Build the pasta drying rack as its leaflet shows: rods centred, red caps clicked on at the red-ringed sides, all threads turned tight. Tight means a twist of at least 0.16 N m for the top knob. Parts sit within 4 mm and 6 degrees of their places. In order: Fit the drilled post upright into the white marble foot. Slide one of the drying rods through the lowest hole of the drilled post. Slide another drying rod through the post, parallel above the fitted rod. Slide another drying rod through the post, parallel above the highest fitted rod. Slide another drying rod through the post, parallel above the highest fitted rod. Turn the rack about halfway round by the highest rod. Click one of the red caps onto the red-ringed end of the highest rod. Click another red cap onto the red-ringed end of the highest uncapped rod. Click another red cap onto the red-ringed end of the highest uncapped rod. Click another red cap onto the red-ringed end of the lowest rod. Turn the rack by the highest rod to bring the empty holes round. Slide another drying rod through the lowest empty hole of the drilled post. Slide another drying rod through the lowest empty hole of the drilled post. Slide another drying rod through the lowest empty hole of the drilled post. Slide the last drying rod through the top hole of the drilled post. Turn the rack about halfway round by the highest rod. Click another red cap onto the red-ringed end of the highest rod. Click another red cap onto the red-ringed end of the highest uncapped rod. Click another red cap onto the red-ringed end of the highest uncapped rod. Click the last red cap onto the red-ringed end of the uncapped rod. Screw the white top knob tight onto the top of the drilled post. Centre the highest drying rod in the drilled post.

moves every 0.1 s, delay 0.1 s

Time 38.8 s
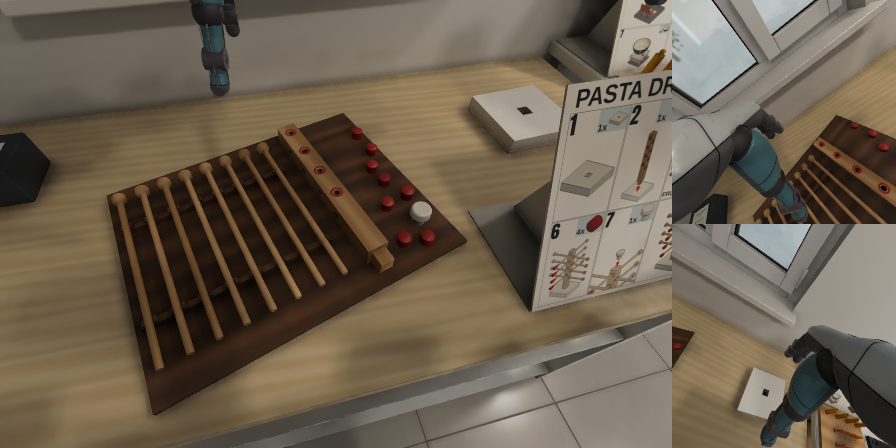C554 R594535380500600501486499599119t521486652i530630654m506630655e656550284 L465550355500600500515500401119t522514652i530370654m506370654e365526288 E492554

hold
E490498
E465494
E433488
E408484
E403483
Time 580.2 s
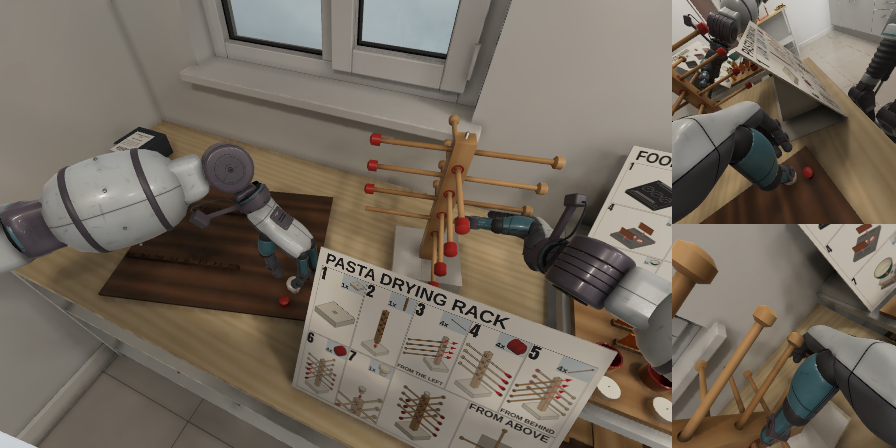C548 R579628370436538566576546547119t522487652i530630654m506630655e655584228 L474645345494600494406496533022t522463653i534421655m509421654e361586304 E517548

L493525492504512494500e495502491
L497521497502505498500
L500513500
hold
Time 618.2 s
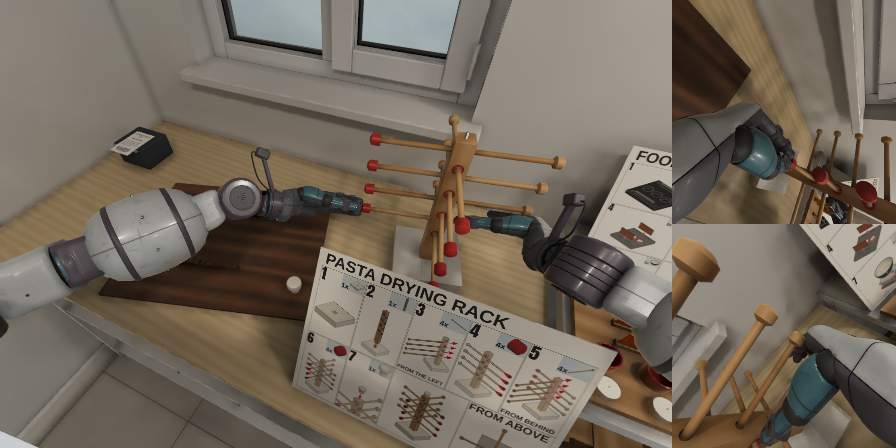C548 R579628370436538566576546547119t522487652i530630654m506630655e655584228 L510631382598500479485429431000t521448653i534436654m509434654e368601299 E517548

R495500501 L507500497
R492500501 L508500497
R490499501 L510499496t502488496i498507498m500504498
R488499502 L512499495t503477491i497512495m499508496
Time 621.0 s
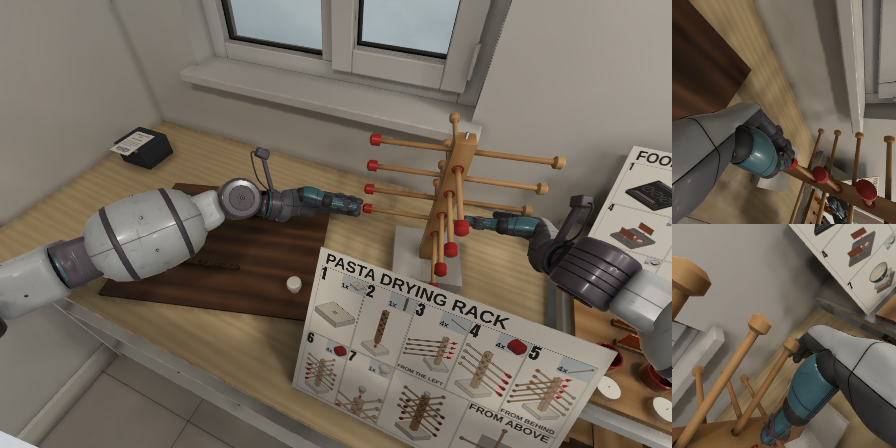C548 R582628370437538567576545546119t522487652i530630654m506630655e655585225 L510631382598501479485429431000t522445652i534435655m509436653e368601299 E517548

Lt500492497i499506498m499503499
Lt500498499i500503499m499500500
Lt499502500i501501500m499498501
hold
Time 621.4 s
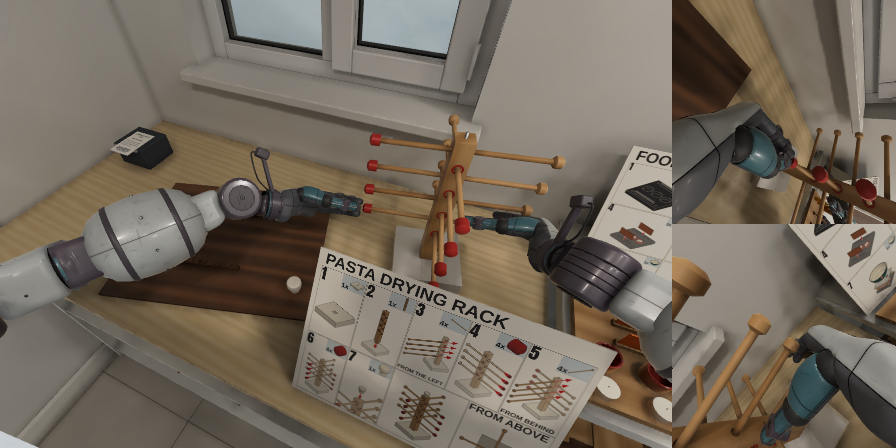C548 R582628370437538567576545546119t522487652i530630654m506630655e655585225 L510631382598501479485429431000t522446652i534435655m508436653e368601299 E517548

hold
hold
hold
Li499501499
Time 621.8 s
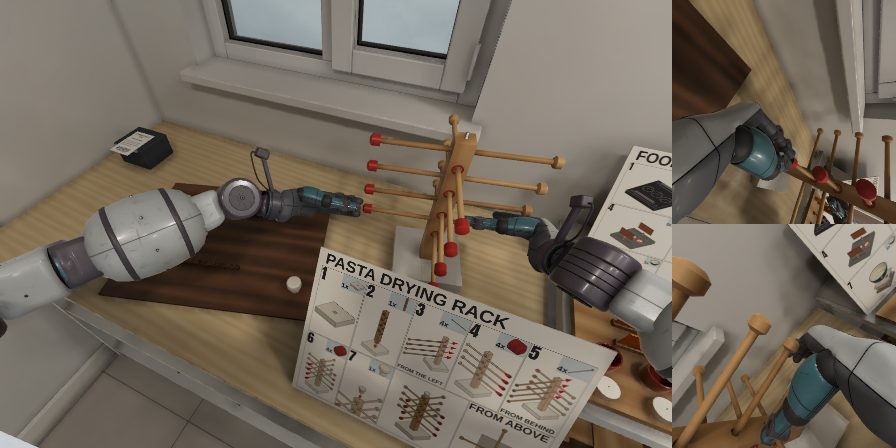C548 R582628370437538567576545546119t522487652i530630654m506630655e655585225 L510631382598501479485429431000t521447652i535435655m508435654e368601299 E517548

Lt500499499
Lm501500500
Lt500499500
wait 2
Lt500498500i499502500m500501500
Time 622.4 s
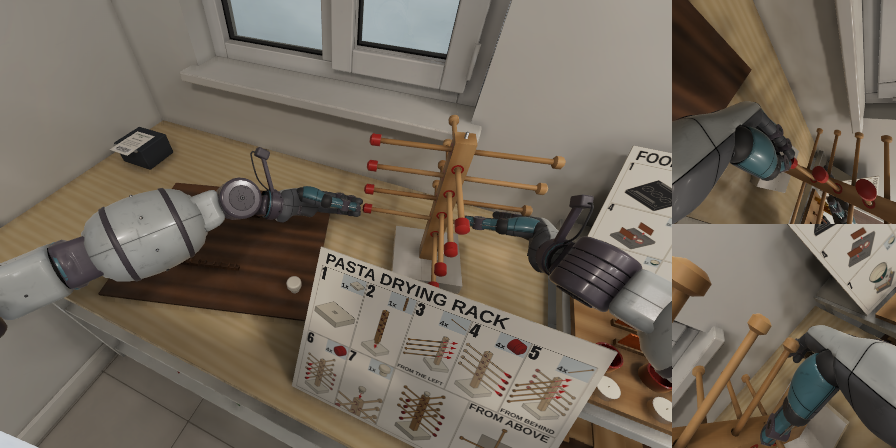C548 R582628370437538567576545546119t522487652i530630654m506630655e655585225 L510631382598501479485429431000t521447652i534435654m509434654e368601299 E517548

hold
Lt501498500
hold
hold
Lt500499500
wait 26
R503500499 L498500500
R513498495500499500500 L488500502501501501500t500502500i500499500m500498500
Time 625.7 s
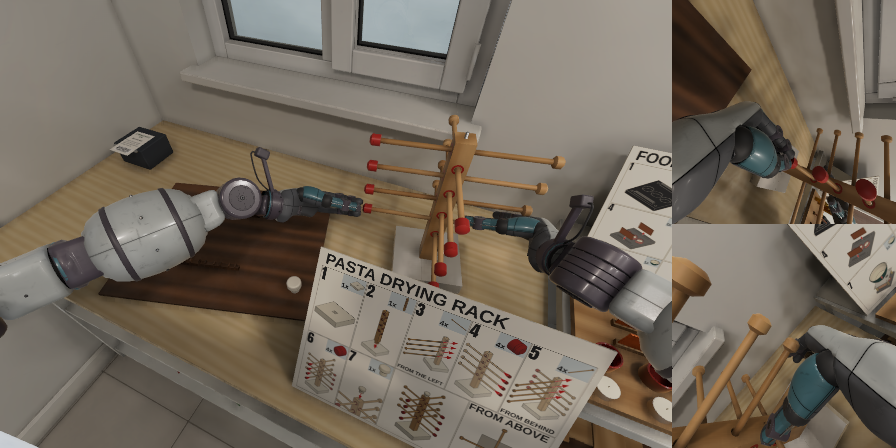C548 R582628370437538567576545546119t522487652i530630654m506630655e655585225 L510631382598501479485429431000t521447653i534435655m509435654e368601299 E517548

R523494489500498500500 L477500503503502502500t500512501i502487502m501489501
R529486477e516472470 L475498499509507506500t500522500i502481500m500483500e487486496
R529480466e517466462 L481497492514512511500t500522500i500479500m500480500
R529477461e516463456 L486496488518515514500i499486499
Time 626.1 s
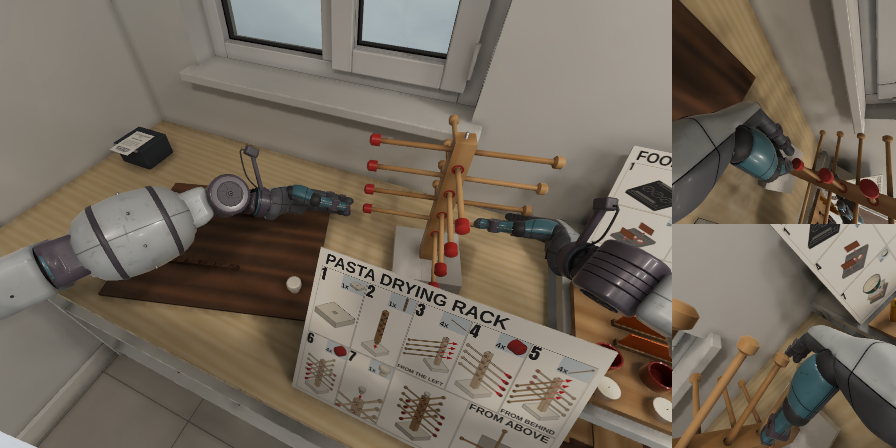C548 R589626365436538566576545547119t522487652i530630654m506630655e659580218 L503631382597506475485432428011t521457654i535425656m509425655e364599297 E517548

R528478460e513464455 L488498486519516515500t500507500i498493499
R528478461e511462455 L488499486520516515500i499498499
R527478463 L488499487520516515500
R522481469 L488500486520516515500
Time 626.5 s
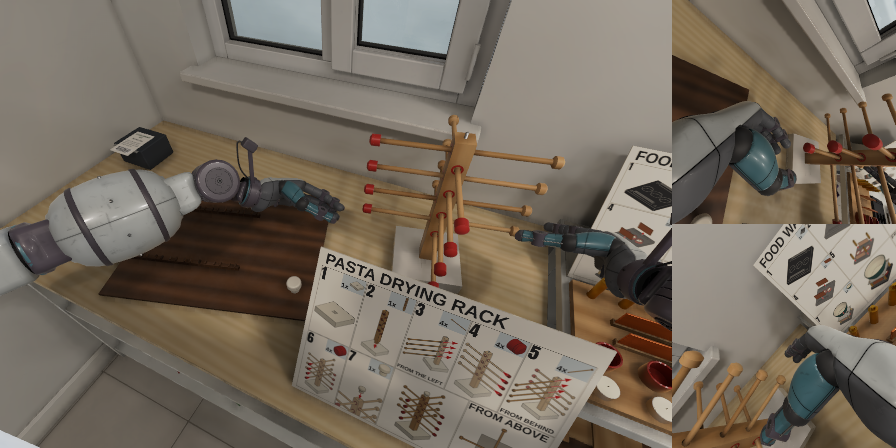C548 R600617349436538567576545547119t522487652i530630654m506630655e664565201 L497631377586533460481449416039t521472653i534412655m509412654e360591298 E517548

R516485477 L489500485520517515500
R509493487 L489503484519516516500
L490503485519516515500
L490503485519516515500
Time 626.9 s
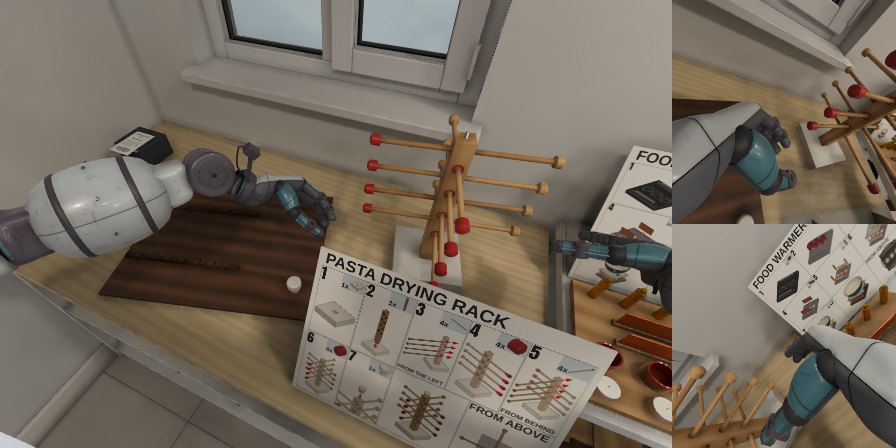C548 R607610339436538567576545547119t522487652i530630654m506630655e665554189 L491633370566561456470468410040t521472653i533412654m509412654e357585299 E517548

L489505484519516515500
L490506482520516515500
L490507481520516515500
L490508481519516515500
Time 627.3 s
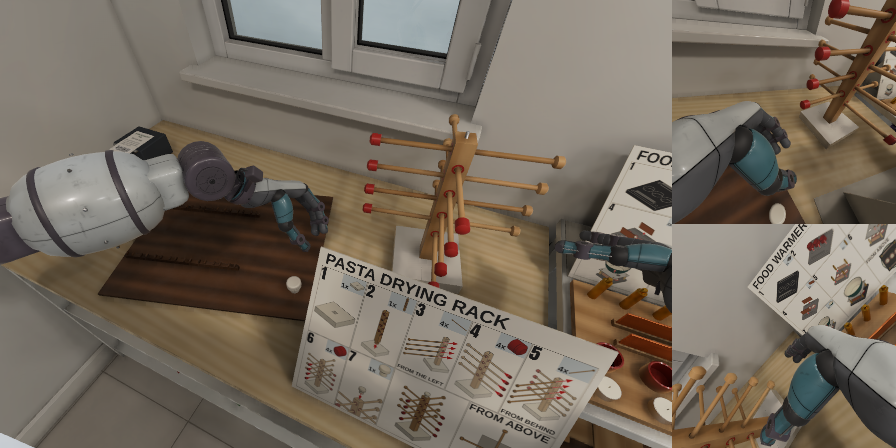C548 R607611339436538566576545547119t522487652i530630654m506630655e665554189 L486636364542583464455485412040t521472653i533412654m509412654e354580298 E517548

L490509481519516515500
L490511481519516515500
L490513481519516515500
L491517482517514514500
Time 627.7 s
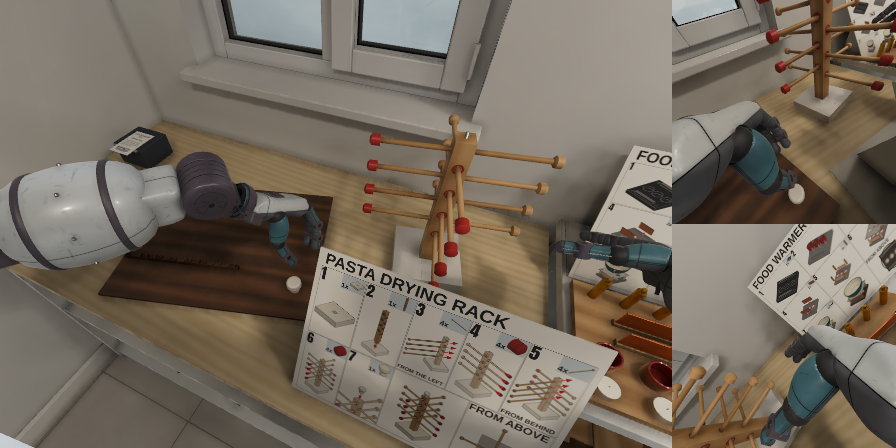C548 R607611339436538566576545547119t522487652i530630654m506630655e665554189 L481640357517597483438497422040t521472653i533412654m509412654e352577296 E517548

L493519486514511511500
L496520491508506506500
L499518497503503502500e501503499
L500512500
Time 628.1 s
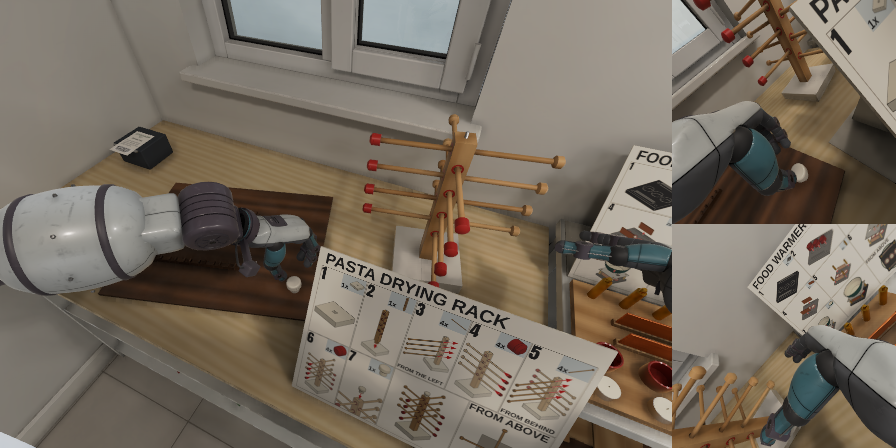C548 R607611339436538566576545547119t522487652i530630654m506630655e665554189 L477647352501600501426501432040t521472653i533412654m509412654e351578294 E517548

hold
hold
hold
hold
L500500500
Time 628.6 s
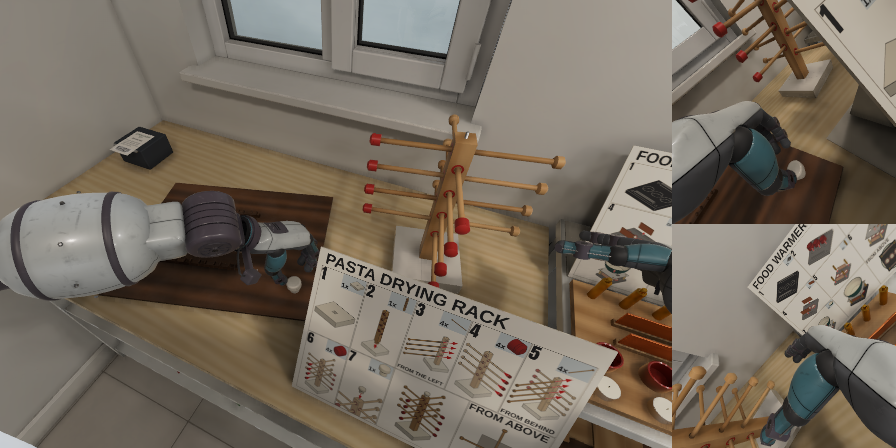C548 R607611339436538566576545547119t522487652i530630654m506630655e665554189 L477650352500600501426501433040t521472653i533412654m509412654e351579294 E517548

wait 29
L498513499499500501500
L496526499
L496530499
L498523500
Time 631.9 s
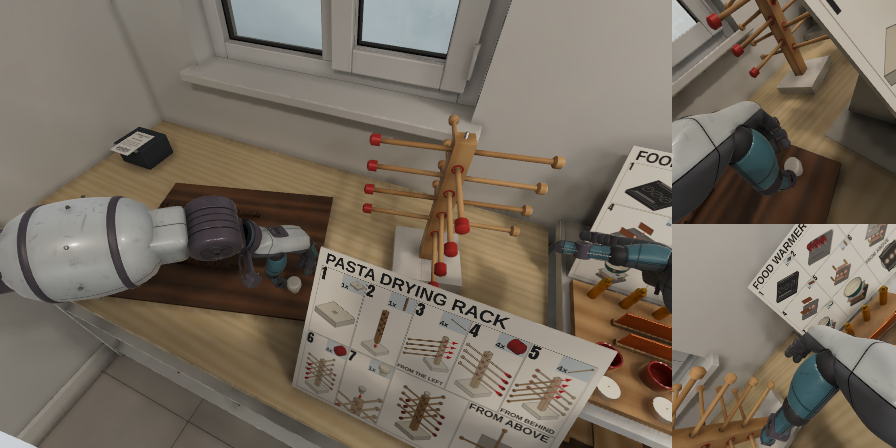C548 R607611339436538566576545547119t522487652i530630654m506630655e665554189 L476655352500600500426500433040t521472653i533412654m509412654e352581294 E517548

L500512500
L500505499
hold
Lt500497500i500501500m500501500
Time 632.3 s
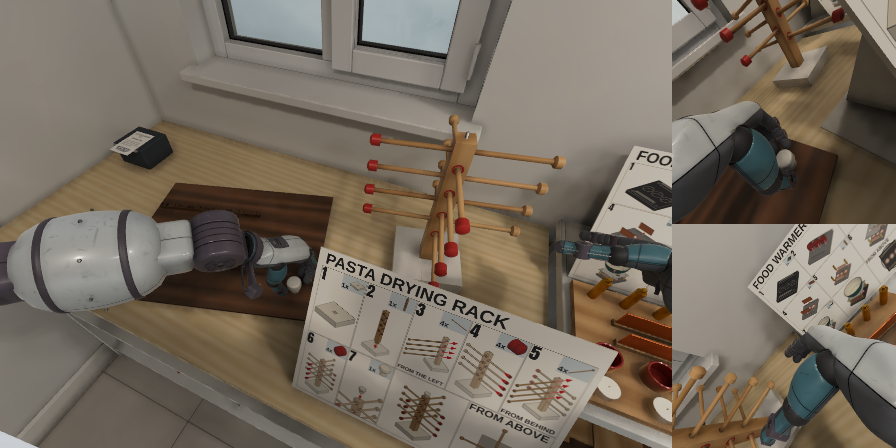C548 R607611339436538566576545547119t522487652i530630654m506630655e665554189 L476661352500600500426500433040t521472653i533412654m509412654e352583293 E517548

Lt500494500i500504500m500505500
Lt500494500
Lt500494500i500504500m500505500
Lt500495500i500505500m500505500
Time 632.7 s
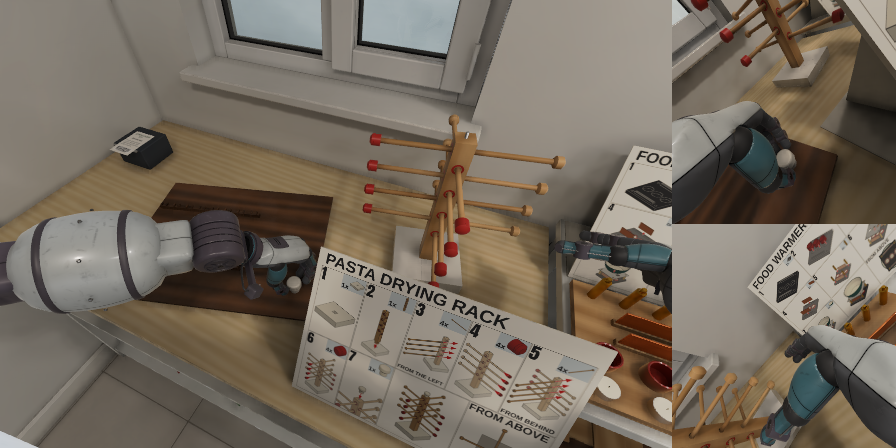C548 R607611339436538566576545547119t522487652i530630654m506630655e665554189 L476661352500600500426500433032t521468653i533415654m509416654e352583293 E517548

Lt500496500m500505500
Lt500500499i500499500m500501500
Lt500495498i500501499m500501499
Lt501491498i500503499m500502499
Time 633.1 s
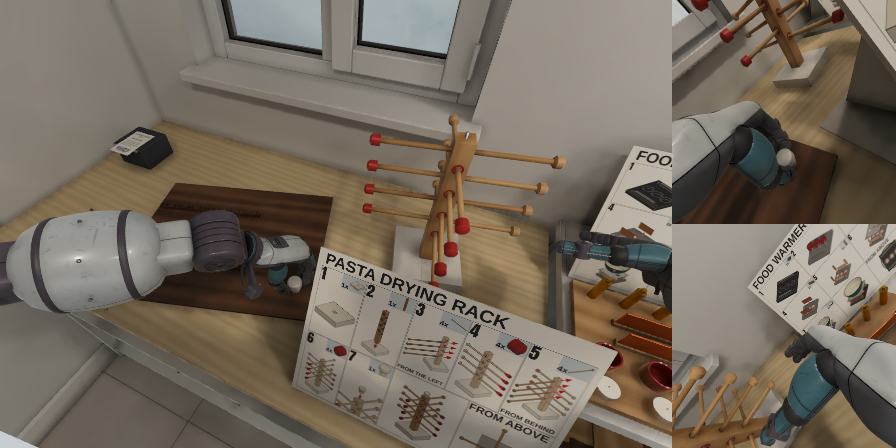C548 R607611339436538566576545547119t522487652i530630654m506630655e665554189 L476661352500600500426500433026t521466654i534417655m509419655e352583293 E517548

hold
Lt501493499m500503499
Li499504499
hold
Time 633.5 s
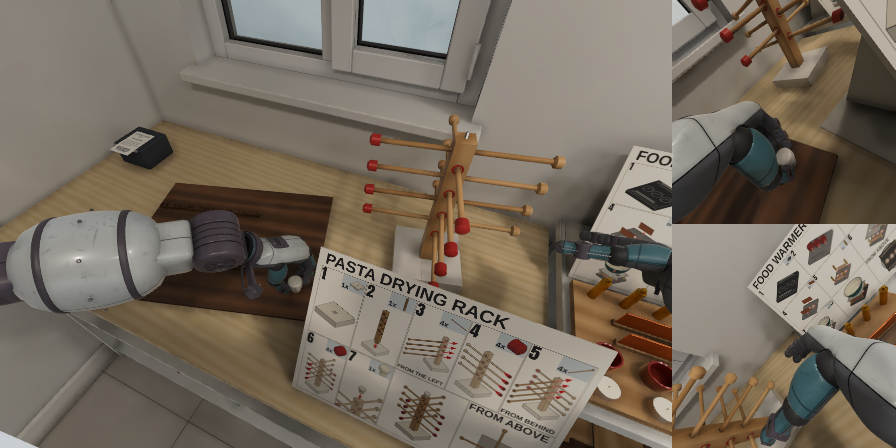C548 R607611339436538566576545547119t522487652i530630654m506630655e665554189 L476661352500600500426500433025t522463653i534417654m509418655e352583293 E517548

hold
hold
hold
L500499501
hold
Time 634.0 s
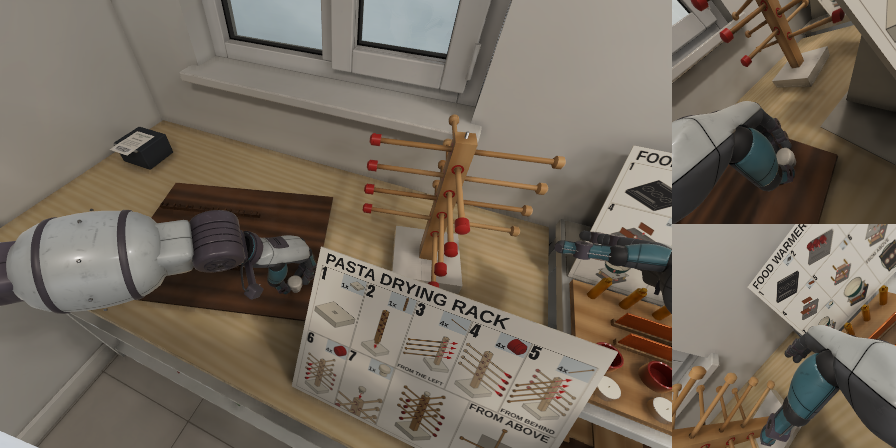C548 R607611339436538566576545547119t522487652i530630654m506630655e665554189 L476661352500600500426500433025t522464653i534417654m509419654e352583293 E517548

Lt500493498m500504498
hold
hold
Lt500492498
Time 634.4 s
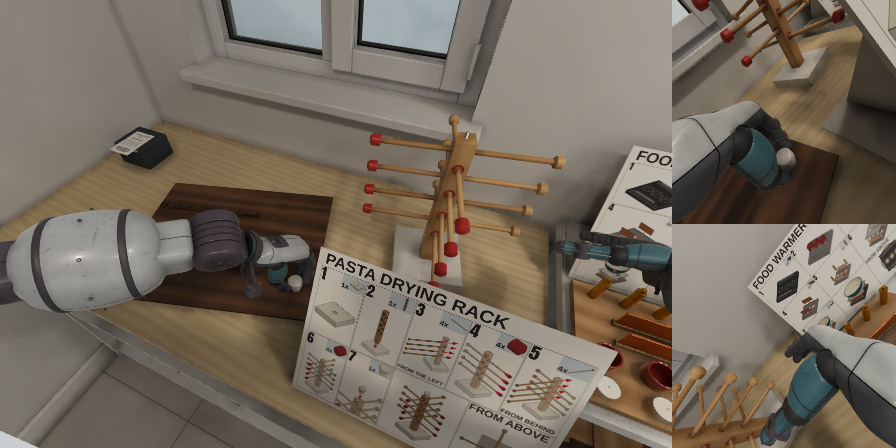C548 R607611339436538566576545547119t522487652i530630654m506630655e665554189 L476661352500600500426500433025t521464653i534417654m509419654e352583293 E517548

hold
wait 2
L500485500
L502468500500499500500
L508450502500495501500
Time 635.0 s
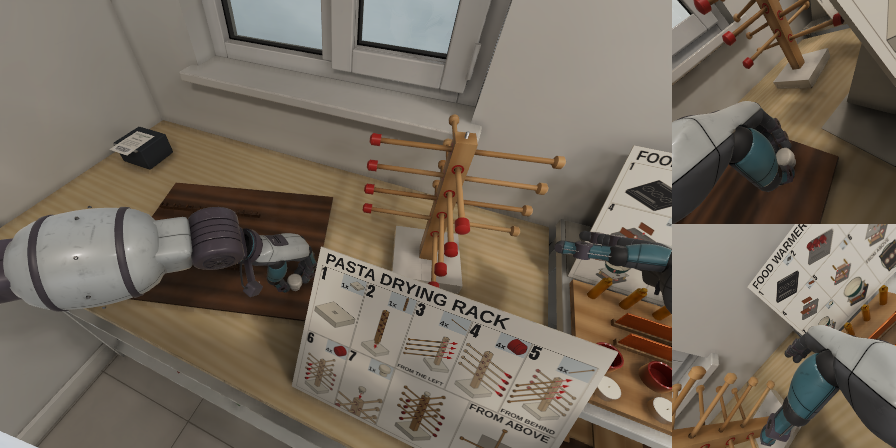C548 R607611339436538566576545547119t522487652i530630654m506630655e665554189 L476657352500600500426500433025t521464653i534417654m509419654e352582293 E517548

L516443503500491501500
L524439506500487500500t501491498i499505499e518502523
L529440507500484500500m500504499e527508531
L532441507499483500500
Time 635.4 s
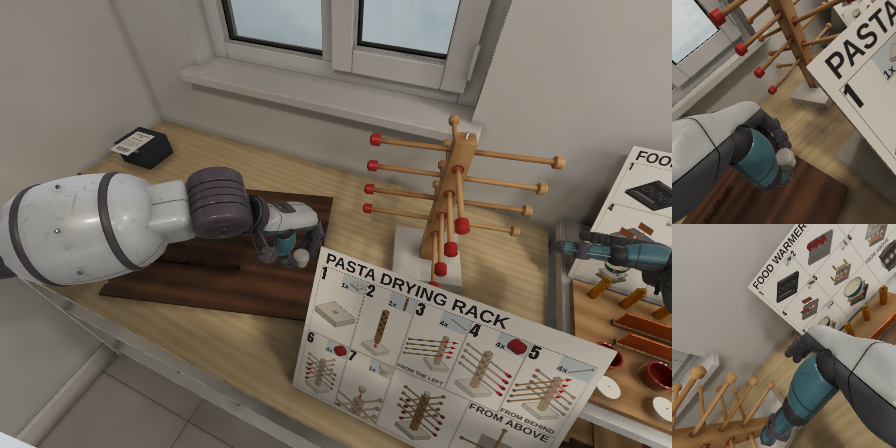C548 R607611339436538566576545547119t522487652i530630654m506630655e665555189 L483635354500600500436500423025t521464653i533417654m509419654e355580298 E517548

L533442507499482501500
L534442508500481501500
L536443508500481501500
L538444508500480500500e568502551
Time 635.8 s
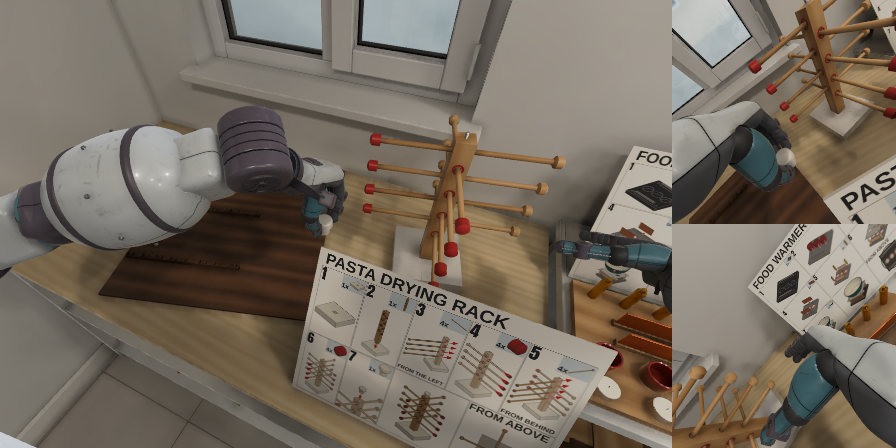C548 R607611339436538566576545547119t522487652i530630654m506630655e666554189 L495612357500600499457499410025t521464653i533417654m509419654e371586314 E517548

L539446509500479501500e572495550
L535455508500481501500e569491543
L531462507500484501500
L528469506500485501500e550479530
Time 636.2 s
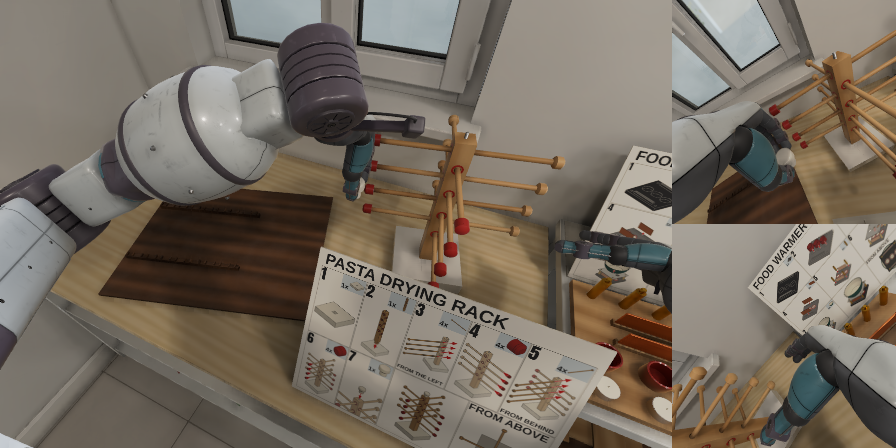C548 R607611339436538566576545547119t522487652i530630654m506630655e665554189 L509592360500600499483499401025t521464653i533417654m509419654e397585332 E517548

L527470505501486501500e537455530
L525474505501487501500e525437528
L524478505500487501500e520432524
L524478506500487500500e522434520
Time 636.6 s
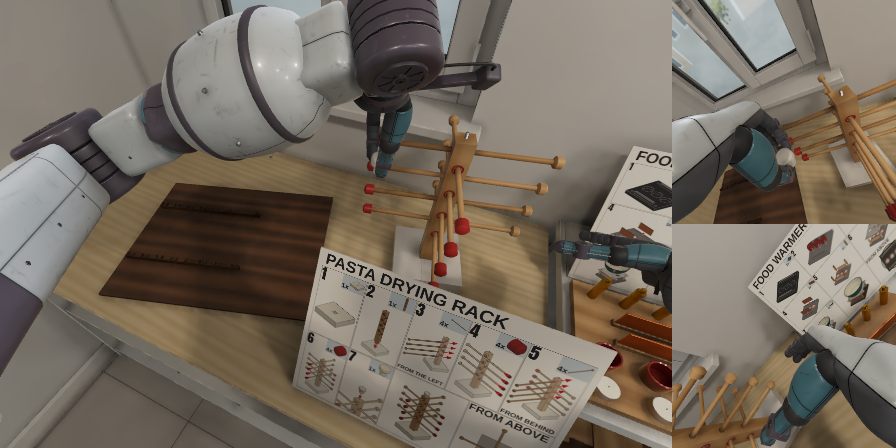C548 R607611339436538566576545547119t522487652i530630654m506630655e665554189 L520581362499600499502499400025t521464653i533417654m509419654e413570344 E517548

L527476507500486500500e528432516
L531476507500483500500e536430513
L535474508500481500500e543428509
L542477509500478500500e552429504
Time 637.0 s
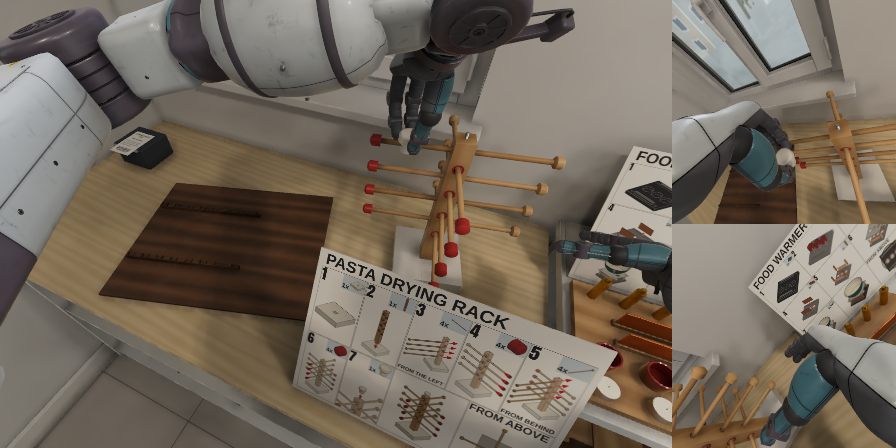C548 R607611339436538566576545547119t522487652i530630654m506630655e666554189 L531572365499600499524500403025t521464653i533417654m509419654e425542351 E517548

L549476511500474500500e566427497
L552479512500472500500e571434491
L550486511500473500500e571450487
L537499508501480500500e551468488
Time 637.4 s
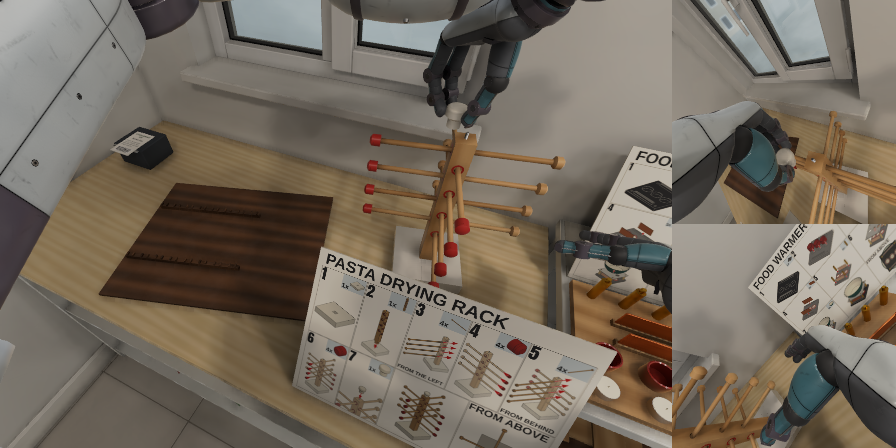C548 R607611339436538566576545547119t522487652i530630654m506630655e665554189 L550564370499600498557499418025t521464653i533417654m509419654e449514350 E517548

L520509505501490499500e529479491
L505513502501497499500e508490496
Le502494498
L498502500
